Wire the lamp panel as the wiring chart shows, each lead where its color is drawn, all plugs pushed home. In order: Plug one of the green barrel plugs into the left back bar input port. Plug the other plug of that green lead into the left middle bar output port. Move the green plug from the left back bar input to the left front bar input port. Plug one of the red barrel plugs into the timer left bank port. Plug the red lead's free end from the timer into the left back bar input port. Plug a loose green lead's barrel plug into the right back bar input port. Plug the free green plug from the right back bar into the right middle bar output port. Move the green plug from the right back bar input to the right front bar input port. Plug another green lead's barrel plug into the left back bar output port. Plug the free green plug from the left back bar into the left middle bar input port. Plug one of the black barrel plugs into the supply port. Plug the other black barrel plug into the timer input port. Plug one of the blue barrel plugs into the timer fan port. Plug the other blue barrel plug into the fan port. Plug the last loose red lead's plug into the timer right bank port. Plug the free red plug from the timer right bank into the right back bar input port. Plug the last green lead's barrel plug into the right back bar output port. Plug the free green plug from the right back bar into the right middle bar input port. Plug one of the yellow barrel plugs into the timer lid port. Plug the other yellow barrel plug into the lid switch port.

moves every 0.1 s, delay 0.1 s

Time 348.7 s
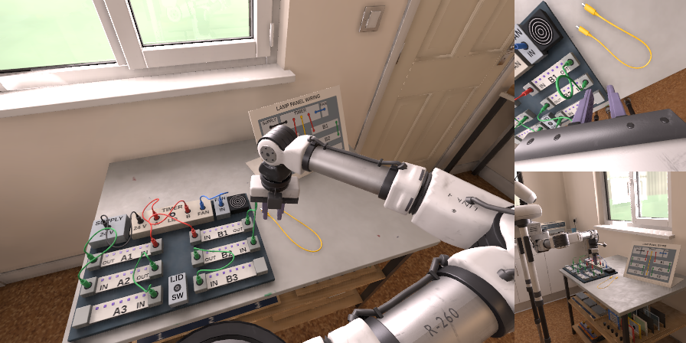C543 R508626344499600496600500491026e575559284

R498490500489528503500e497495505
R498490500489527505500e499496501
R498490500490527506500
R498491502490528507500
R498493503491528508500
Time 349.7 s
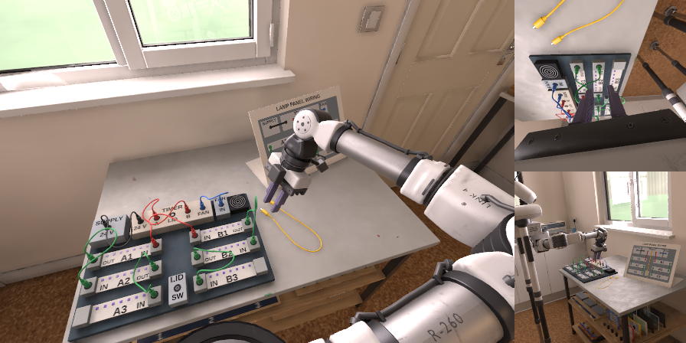C543 R506618346464591479550500413026e577561281

R501498512497527511500
R501498513499528512500e509511475
R501498513500528512500e509508471
R502499513501528512500
R503499514502528511500
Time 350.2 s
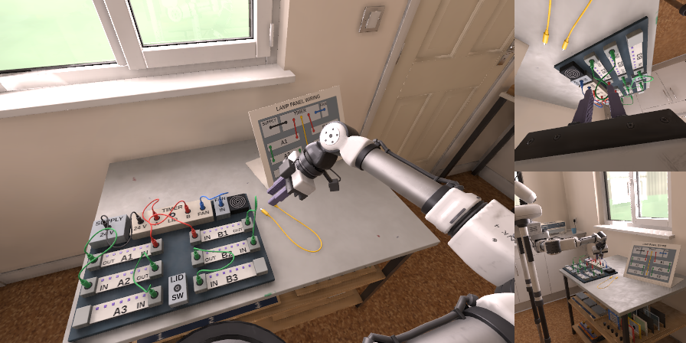C543 R507617353439579501498500400026e581567270

R503498514503528511500
R504497514504528511500
R504498514505527510500e503501472
R504502513505524509500e501497479
R503508512505519507500e501495485
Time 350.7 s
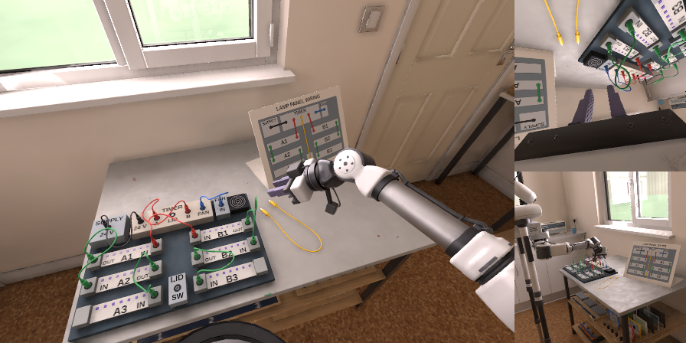C543 R508616360434566537450499413026e584571255

R503514510504515505500
R501519509503511503500
R499524507
R498528506501502500500
R498531506
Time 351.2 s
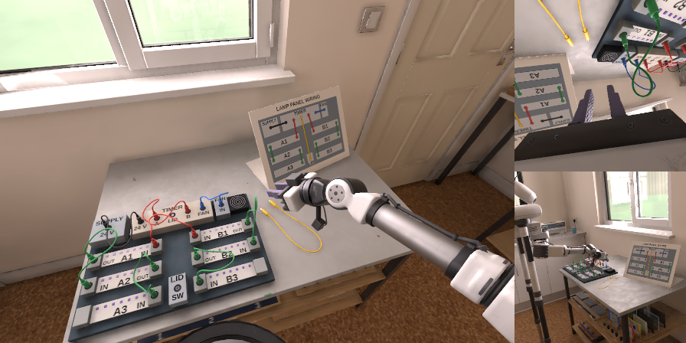C543 R509624365440558556431499428026e584570253

R498531505
R498531505
R498531505
R497531505500500500500e498515513
R498530505
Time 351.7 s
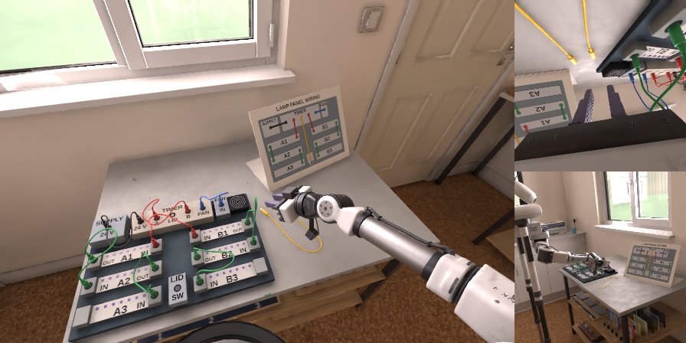C543 R508640368441557557431500428026e584578259

R498526504
R499521503
R499515502
R499510502
hold
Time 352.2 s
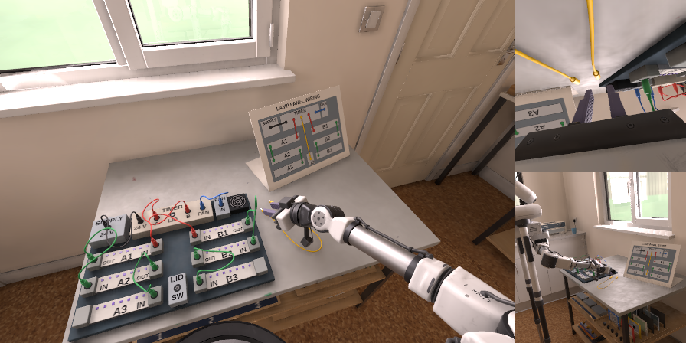C543 R507652370441557557431500428026e583585262

hold
hold
R500501500
R499502501
R498504502
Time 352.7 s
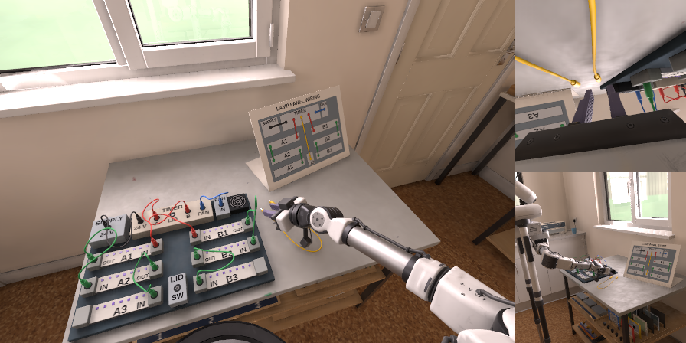C543 R507653370441557557431500428026e582586263

R498504502500501500500
R498505502
R498504502
R498504503500501500500
R498504503
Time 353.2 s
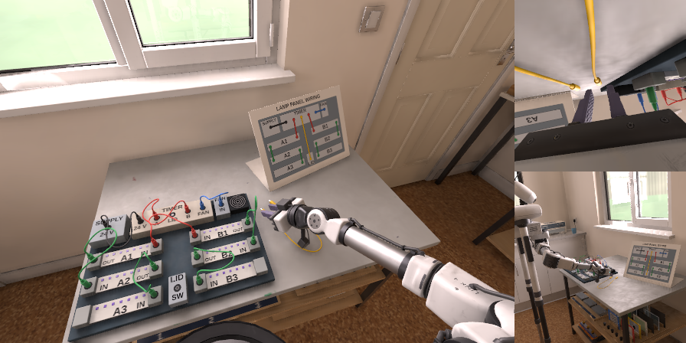C543 R506655371441557557430500429026e582586265

R498504502
R498505502
R498505502
R498505502
R498504501
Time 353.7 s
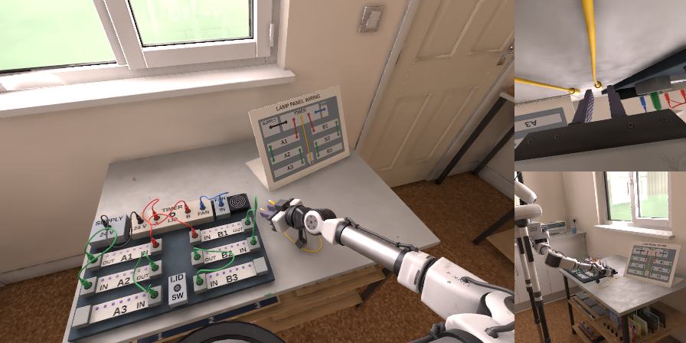C543 R505658373442557558429500429026e582586268

R499504501
R499505501
R500506501
R500505500
R500500500
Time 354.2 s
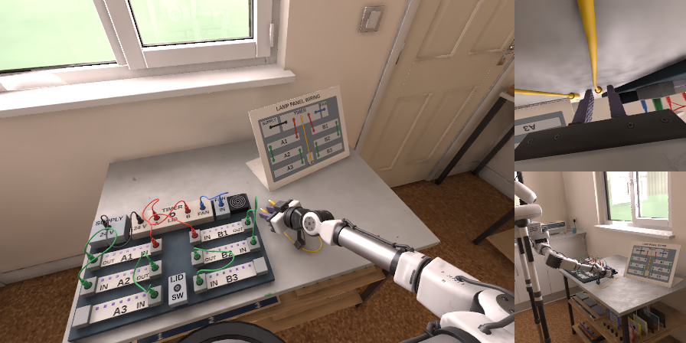C543 R504660373442557558429500429025e581587269

hold
hold
hold
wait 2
R500500500500500500474
hold
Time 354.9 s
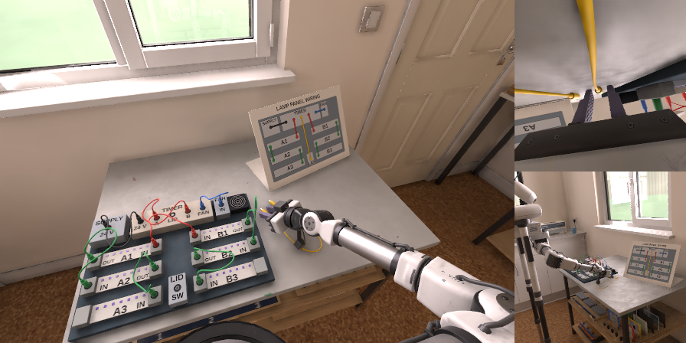C543 R504660373442557558429500429026e581587269

hold
hold
hold
R500498500
R500496500
R500492500499499499500
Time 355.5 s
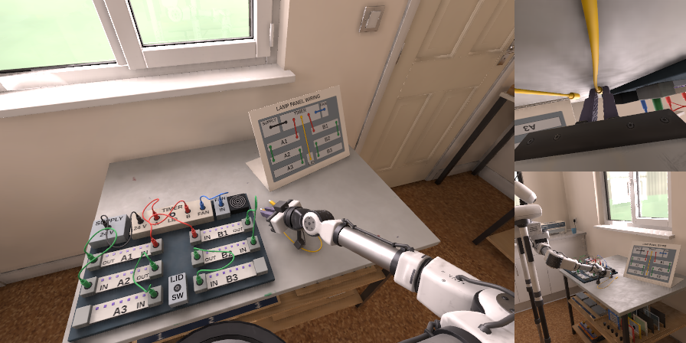C543 R504660373442557558429500429011e581587269

R500488500498498497500
R500483501496496496500
R500480501495494495500
R500477501494493493500
R500473502493492491500
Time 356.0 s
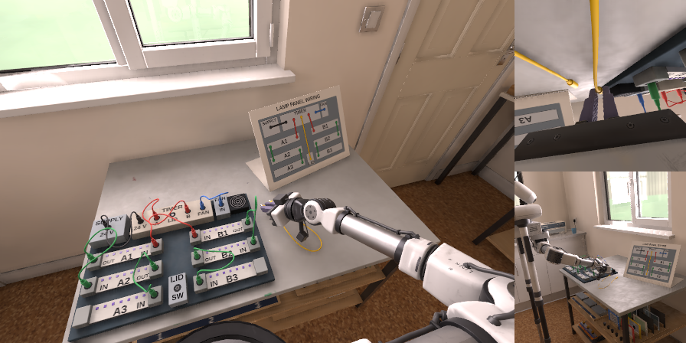C543 R504653373442563552433500426011e581580271

R500468502492490490500
R500464503491488488500
R501460503491487486500e487460523
R501456504490485484500e482456527
R502453504490484482500e478455527
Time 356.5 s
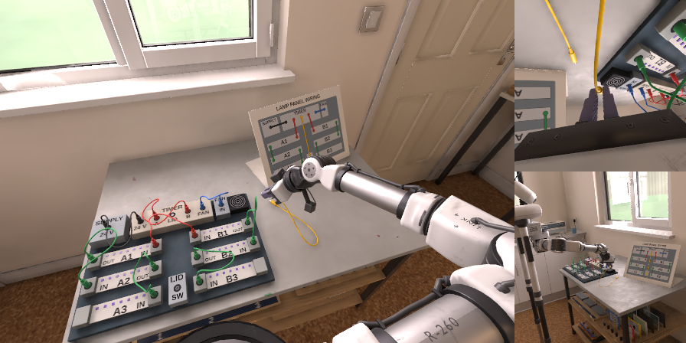C543 R504636374449580532448500415011e577563280

R502451505491483480500e474460529
R503450505492482478500e475473530
R504450506493482477500e477487531
R505450507495482477500e478494531
R505450508496482477500e475492530
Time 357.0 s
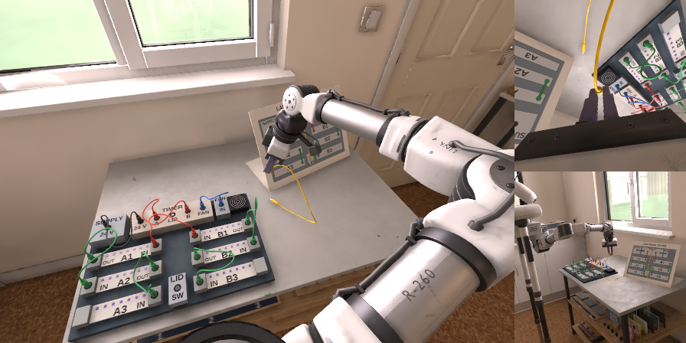C543 R505610377475597507476500403011e566547294

R505449509498482476500e473489528
R506448509499482476500e470481523
R505449511501482477500
R503452513502482478500
R499455517504480480500
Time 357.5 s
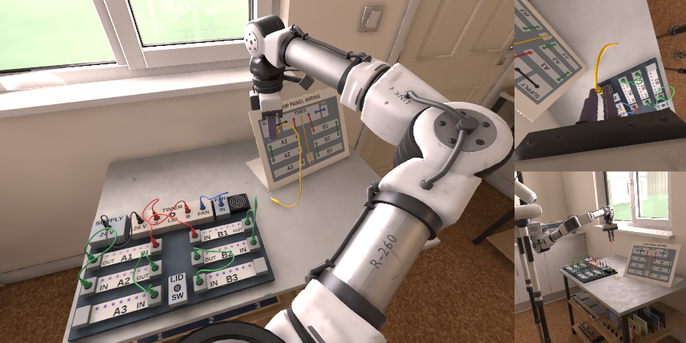C543 R508584381514599502509500400011e552539307

R496459520505479482500
R492463524505479484500e477490511
R489467527506478486500e479494512
R485472531506477489500e483501513
R482476533506476491500e485504513
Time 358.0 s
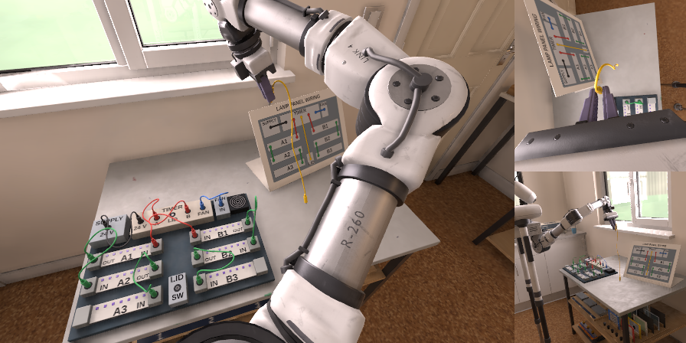C543 R505563391539590520544500410011e539530312

R477482536505474493500
R474485539505473495500e485511516
R471491541504473497500e484516518
R468497543503472499500
R467503543502472500500e482521520
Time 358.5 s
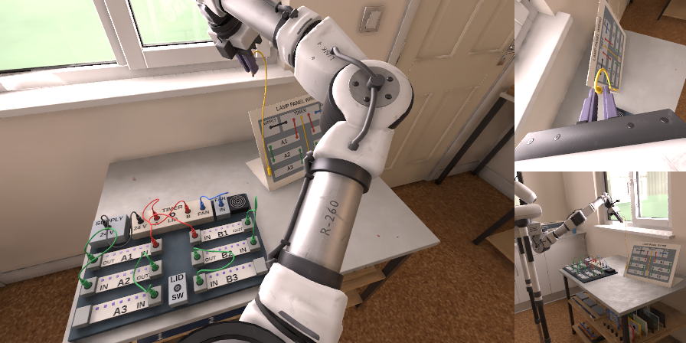C543 R493554410534583544579500439011e530535320

R468508541502472500500e483524520
R471515537501473500500
R473519533501474501500
R475521529501477501500
R478522525501479501500
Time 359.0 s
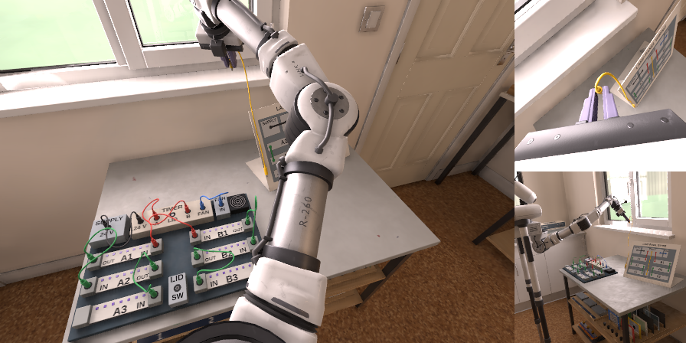C543 R477558430509582556599500483011e521545329

R481522521500481501500
R485522517500483500500
R488522513500486500500
R491522510501488500500
R494520506500491501500e503511501
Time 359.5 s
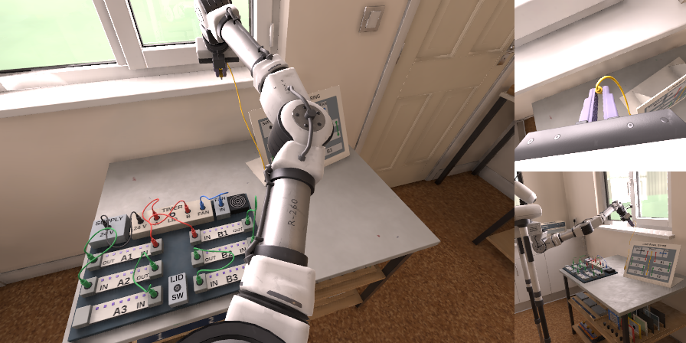C543 R468570440491582556599500515011e516554333

R496519503500493501500
R499512501500496500500
R500506500500498500500
R500501500
hold
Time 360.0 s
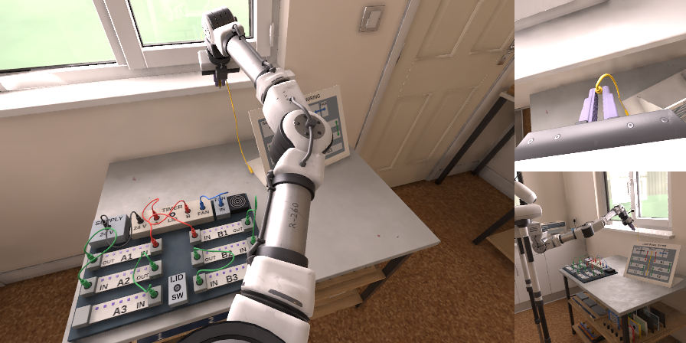C543 R466577441484582555597501526011e517558334

hold
R499504501500499499500
R498508500500498499500
R496510495
R494510488
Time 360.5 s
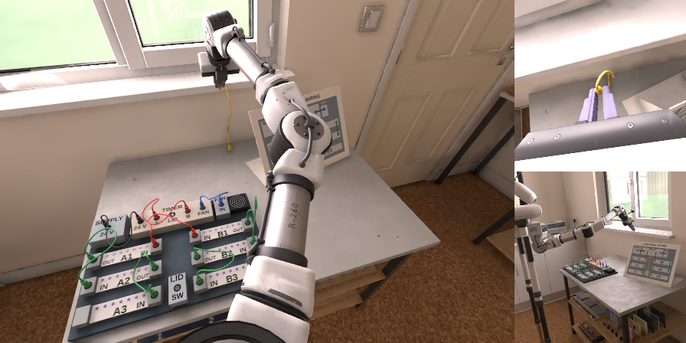C543 R466579442484582555596500527011e517559334

R491513479
R487517472
R484522464e526508492
R481526458
R480528455
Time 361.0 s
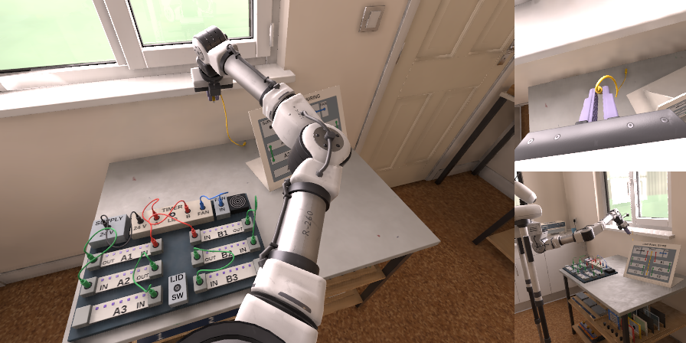C543 R461585432484582555596500528011e527564332

R479529455
R479529455e514510494
R479529455
R480529455
R480530456
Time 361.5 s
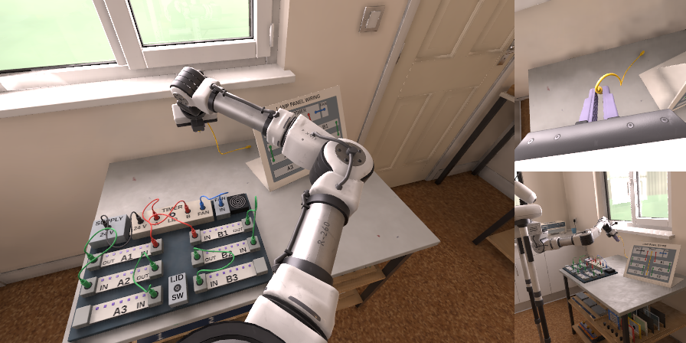C543 R450601407484582555596500528011e536570328

R480531456e503511499
R480532456
R480532457
R480532458
R482532461e491515504
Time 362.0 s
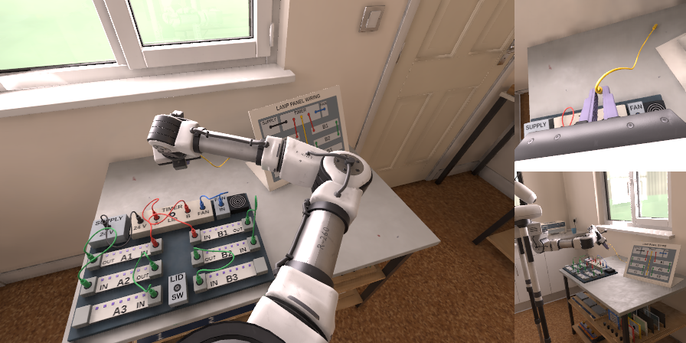C543 R441615387484582555596500527011e537576328

R484531464e491513504
R486531468e490513504
R487530473500499500500
R491525481
R494520486
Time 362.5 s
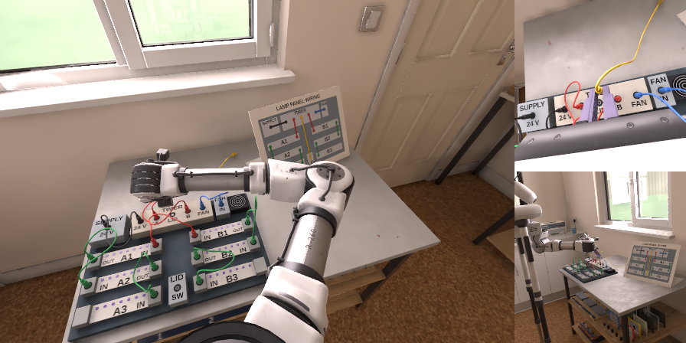C543 R432633367484582555596500528011e532584330

R496515491
R497511494
hold
hold
R500500500
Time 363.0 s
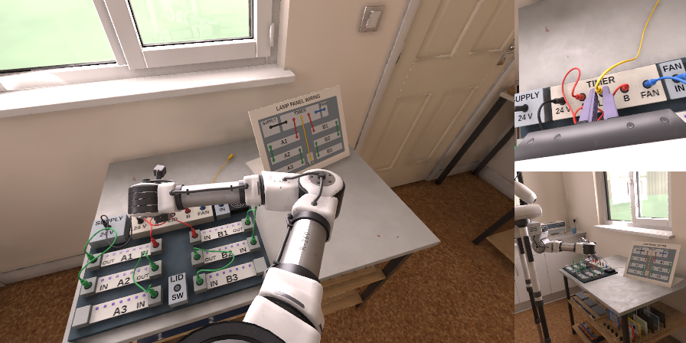C543 R430641362484582555596500528011e530589330

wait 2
R500503500
R501506500
R501508499e499500500
R501508499
R501507500
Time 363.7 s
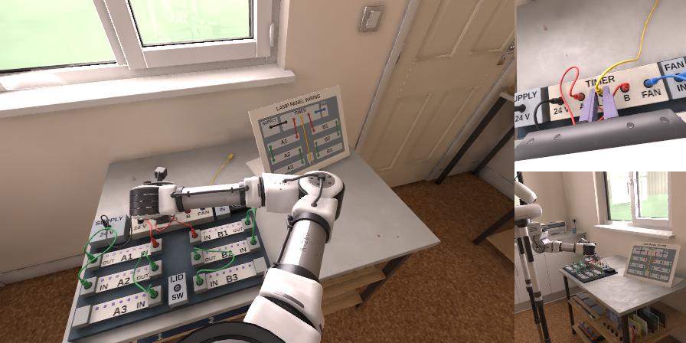C543 R430643362484582555596500528011e530590330

R500506500
R500506500
R500507500
R500508500
R500509500
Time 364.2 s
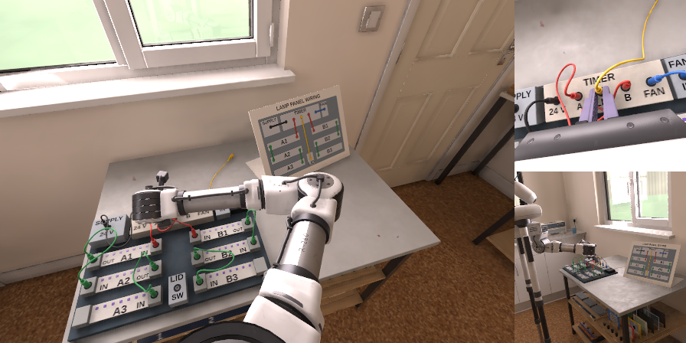C543 R430646362484582555596500528011e530591330

R500511500
R500512500
hold
hold
R500507500
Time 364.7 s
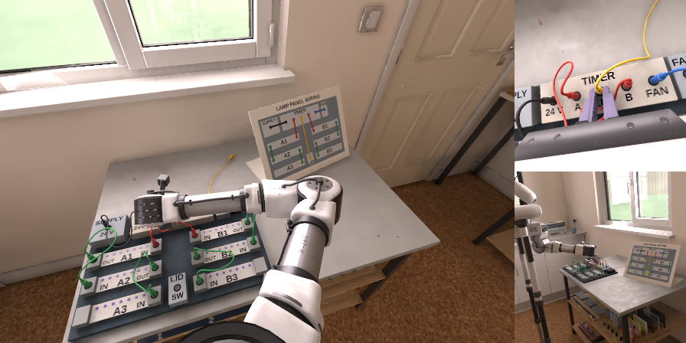C543 R430648362484581556596500528011e530593330

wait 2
R500504500
R500501500
R500500500
R500498500
hold
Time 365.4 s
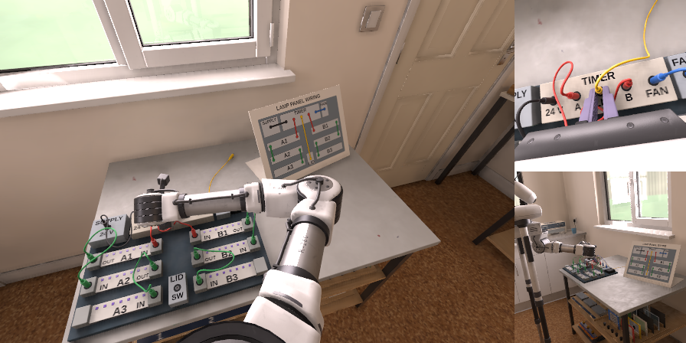C543 R430648362484582555596500528011e530593330

hold
R500500500
hold
hold
hold
R500500500500500500515
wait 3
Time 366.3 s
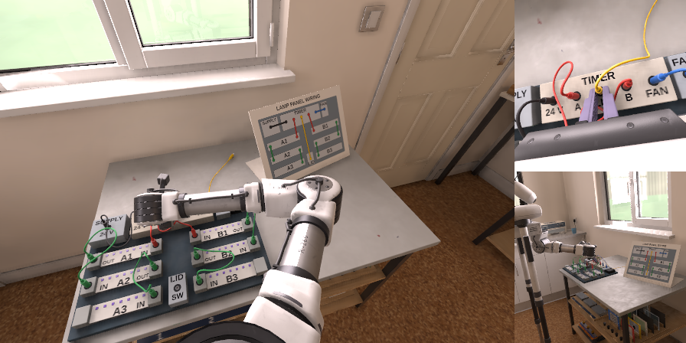C543 R430648362484582555596500528013e530593330

hold
hold
R501498499
R501494496
R502489494
R503484493499498500500
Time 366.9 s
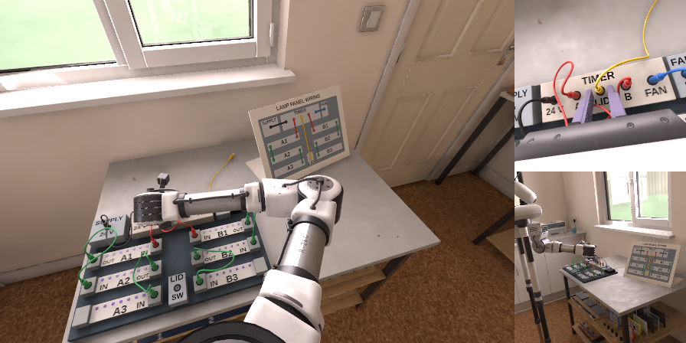C543 R431647361484582555596500528026e531592330

R504480494498495499500
R504476495496491498500e510481498
R505474498494487497500e514478496
R506472502492483496500e514475495
R506472506490479495500
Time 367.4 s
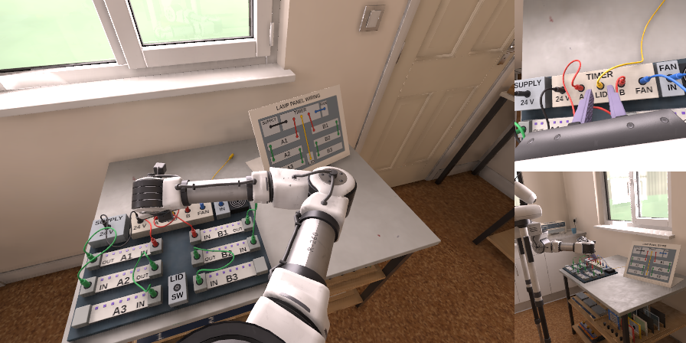C543 R433636359480585548592499539026e535585329

R505472510489476494500
R506472513489474493500
R508474515490473491500
R509478516491473490500
R510483519493473489500
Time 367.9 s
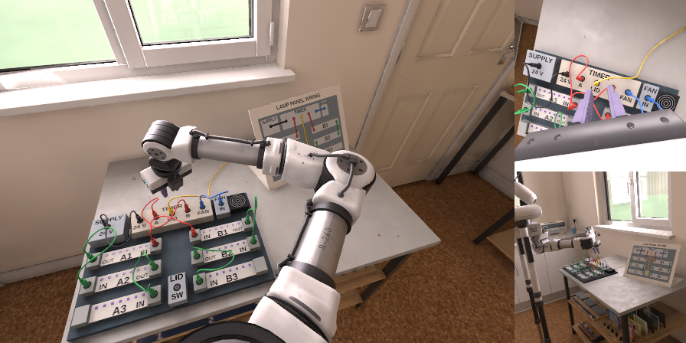C543 R436621364476594522568500574026e538574328

R512487521494473488500e481485509
R514491525495473488500e479486509
R515495527496473487500e477488509
R516500529497473486500e474490509
R516500531498473486500
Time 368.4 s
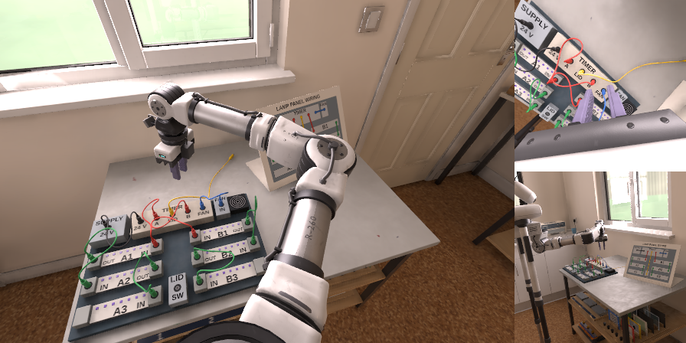C543 R441616374488599504530500595026e528569332

R517500532500474486500
R517501533501474486500
R516502533503473487500
R516505532504473487500e483492503
R515508532506473487500
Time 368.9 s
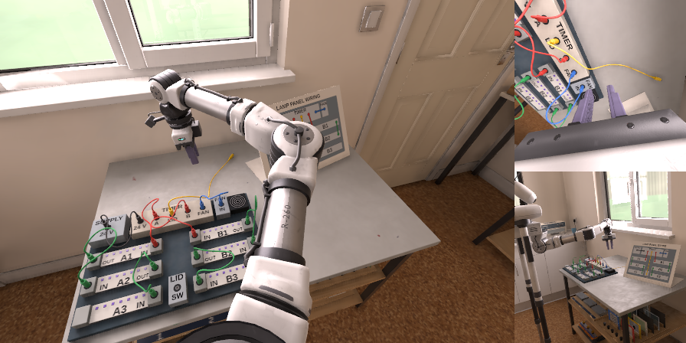C543 R450616391513599502479501598026e515564336

R514511531507473487500
R512516529508473488500
R512519529509473489500
R511522528509473490500e507504499
R510523527510473491500e510504499
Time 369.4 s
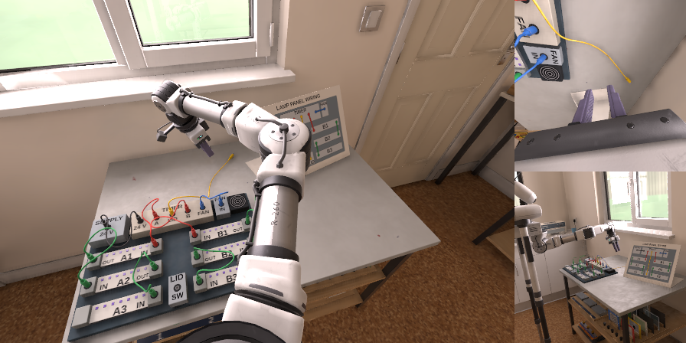C543 R457622407528593523436500577026e511564336

R508523527511473492500e515506497
R508523527512474493500e517509497
R507523527511477495500e517510496
R507522526510480497500
R507521525508484498500
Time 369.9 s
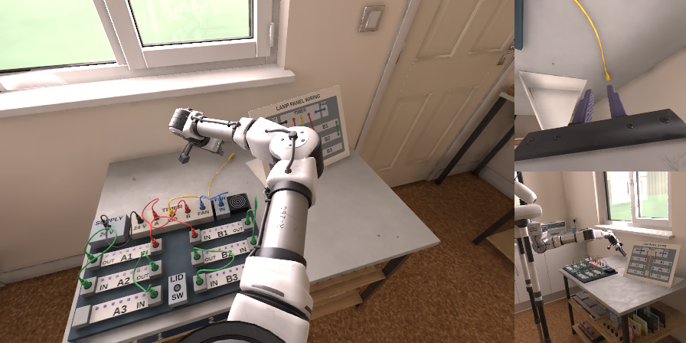C543 R462634421524582552409500541026e517567335

R507520525506489499500
R507519525503494500500
R508518523502497500500
R507514520
R505511516
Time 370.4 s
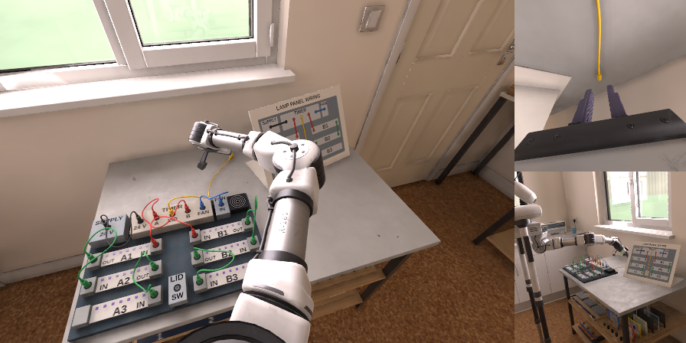C543 R466643434516577562403500525026e518575335

R504508512
R502506507
R501503503
R500501501
hold
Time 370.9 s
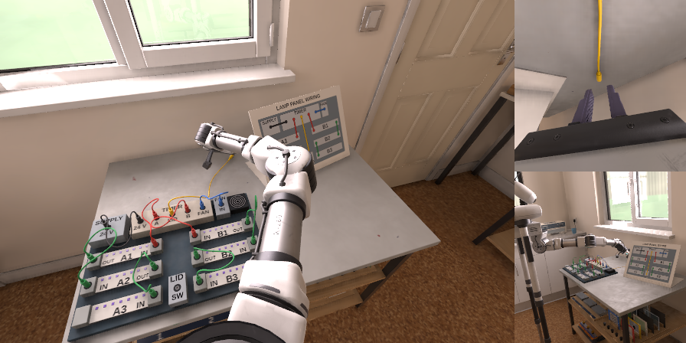C543 R468647440515577562403500524026e515579336

hold
R500499503504504499500
R501499506509508497500
R501505507511511496500e483504503
R501511507511511496500
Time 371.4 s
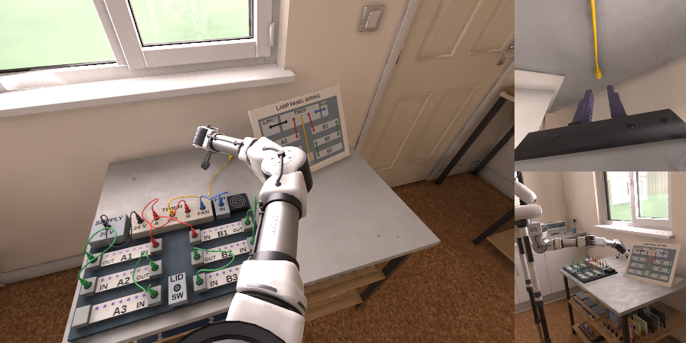C543 R468647441522571567405500531026e514579337

R500514506508507497500
R500514503504503498500
R500508501
R500503500
hold
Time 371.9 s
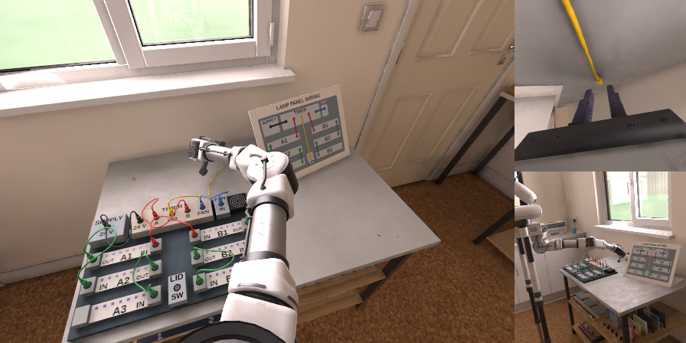C543 R468653443530564571408500539026e506584338

hold
R500501501
R501503502
R501504503
R501504503
R501503503
R501504503
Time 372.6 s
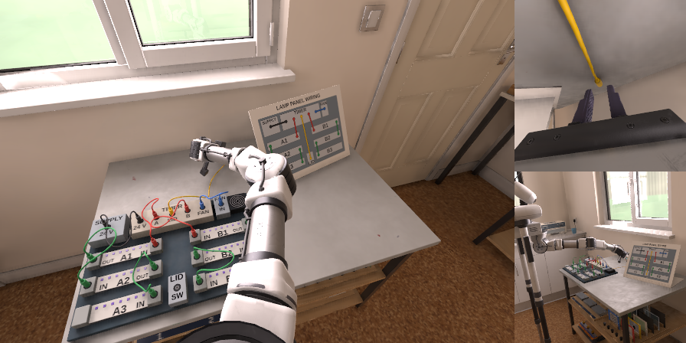C543 R468654444530564571408500539026e506585338

R501504503
R502504503
R502504503
R501504503
R501504502
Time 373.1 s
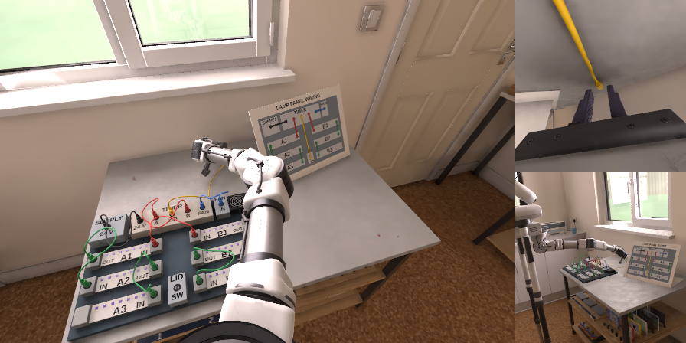C543 R469656446530564571408500539026e504587338

R501504502
R501505501
R500505501
R501506501
R500506501
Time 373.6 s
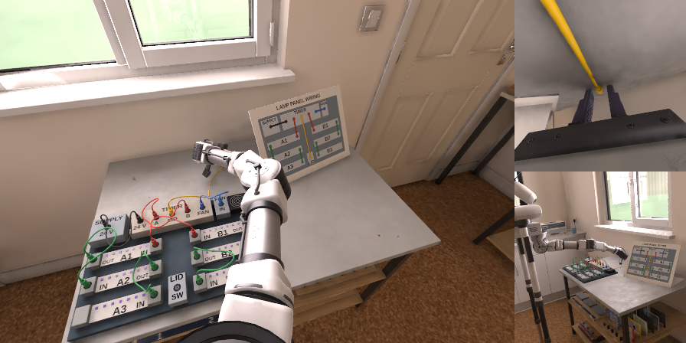C543 R470658447530564571408500539026e503589338

hold
R500500500
hold
hold
hold
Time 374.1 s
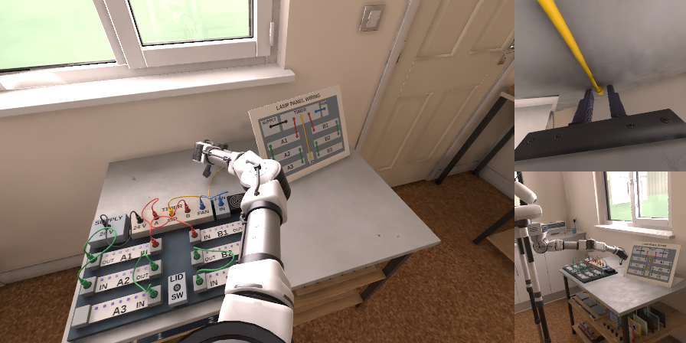C543 R470659447530564571408500539026e503589338

hold
hold
R499500500500500500474
hold
hold
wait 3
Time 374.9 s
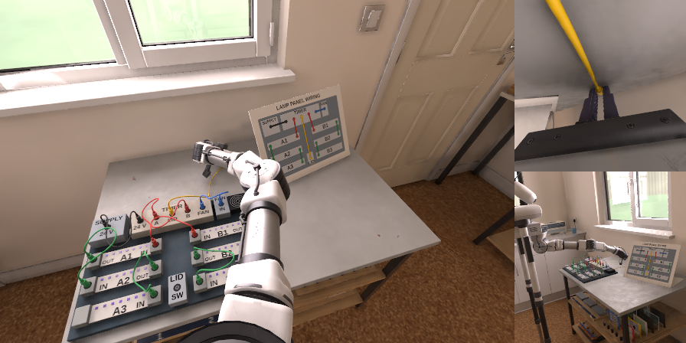C543 R469659447530564571408500539011e503589338

hold
R500496500
R500492498
R498485494498501501500
R496479489496501502500
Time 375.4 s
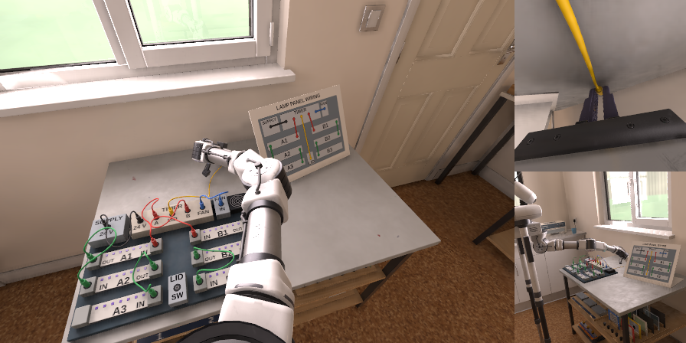C543 R469657446530564571408500539011e503588338

R492470483493501503500
R489465477490501504500
R486459471487501506500
R483457465484501507500
R481454461482501508500e509469497
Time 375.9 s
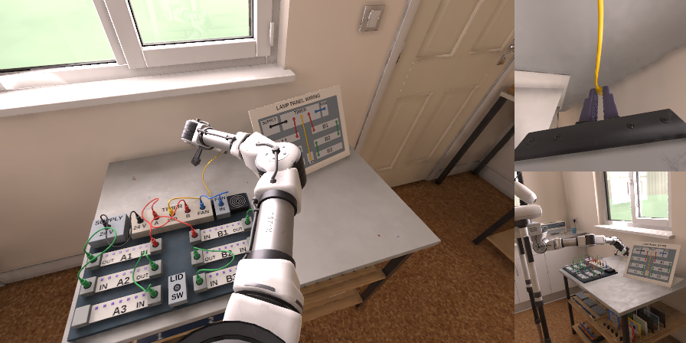C543 R464640435526576559409499541011e510577337

R479455458481501508500e505471497
R479457455481501508500e505475496
R480463451480501509500e506481496
R481469446480502509500e507484496
R481474442481502509500
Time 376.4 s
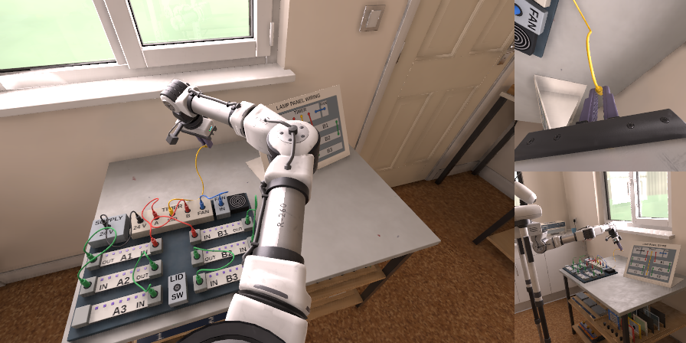C543 R454618412514594531409499542011e515564336

R481480437481501508500
R484485435481501509500e515501496
R486489433480501509500e518506495
R489493432480502509500e519509495
R491497432481501509500e521513494
